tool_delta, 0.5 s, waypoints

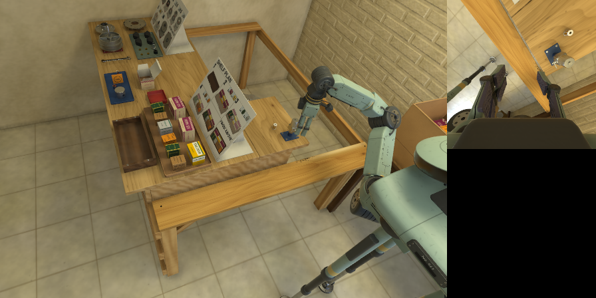R 420 833 849, 0 100 0, 21 0 98, 60. Base. Camera 1048, 8 77 64, 99 -10 0

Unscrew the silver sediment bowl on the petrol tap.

R502540512500500600500
